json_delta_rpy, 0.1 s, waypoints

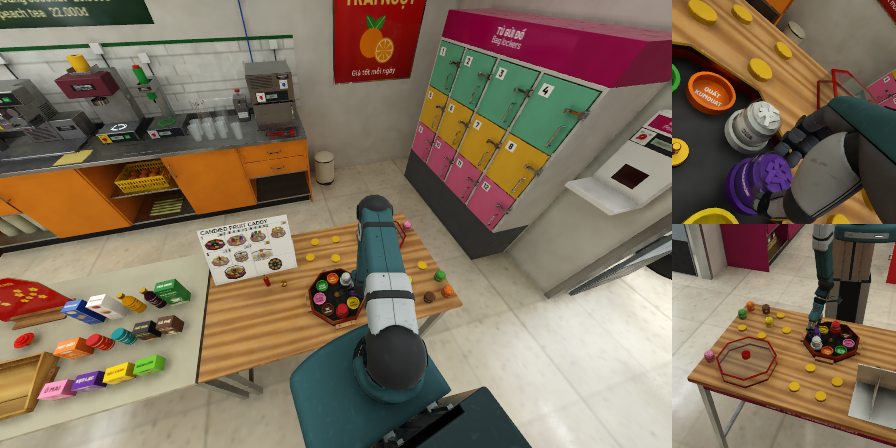R 433 -156 66, 0 0 -100, 91 -42 0, 40, tips 15 18 124, 21 74 125, 3 72 125. Base. Head -25 48. Camera 12 140 1066, 61 -28 -74, -42 -91 0

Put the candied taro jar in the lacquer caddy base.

{"arm": {"position": {"x": -0.4, "y": -0.9, "z": -3.1}, "rotation": {"roll": 0.1, "pitch": -0.2, "yaw": 0.1}, "grip": 0.28, "thumb": {"thumb_x": 1.2, "thumb_y": 20.9, "thumb_z": -4.0}, "index": {"index_x": -0.4, "index_y": -13.8, "index_z": -2.9}, "middle": {"middle_x": 0.4, "middle_y": -7.6, "middle_z": -2.0}}}
